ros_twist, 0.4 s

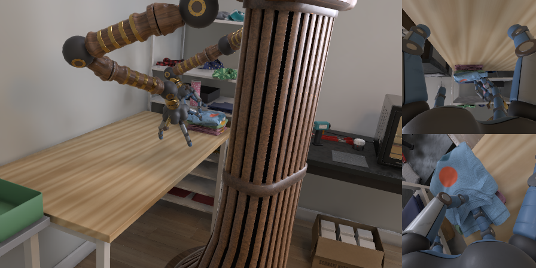R 628 -414 887, -66 -25 -71, 66 25 -71, 8, tips 0 -14 179, 146 0 157, 0 14 179, -143 0 161. L 436 -83 899, 24 -60 -77, 47 76 -44, 195, tips 0 110 179, 110 0 179, 0 -110 179, -110 0 179. Base. Camera -718 1112 1427, 62 -72 -32, -74 -67 9

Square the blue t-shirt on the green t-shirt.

right_twist: {linear: {x: 0.004, y: 0.001, z: -0.003}, angular: {x: 0.00, y: 0.00, z: 0.00}}
right_gripper: {position: 0.000}
right_thumb: {thumb_x: 0.000, thumb_y: 0.009, thumb_z: -0.007}
right_index: {index_x: -0.009, index_y: 0.000, index_z: 0.009}
right_middle: {middle_x: 0.000, middle_y: -0.014, middle_z: -0.007}
right_ring: {ring_x: 0.006, ring_y: 0.000, ring_z: 0.005}
left_twist: {linear: {x: 0.000, y: 0.000, z: 0.000}, angular: {x: 0.00, y: 0.00, z: 0.00}}
left_gripper: {position: 0.195}
left_thumb: {thumb_x: 0.000, thumb_y: 0.000, thumb_z: 0.000}
left_index: {index_x: 0.000, index_y: 0.000, index_z: 0.000}
left_middle: {middle_x: 0.000, middle_y: 0.000, middle_z: 0.000}
left_ring: {ring_x: 0.000, ring_y: 0.000, ring_z: 0.000}
cmd_vel: {linear: {x: 0.000, y: 0.000}, angular: {z: 0.000}}
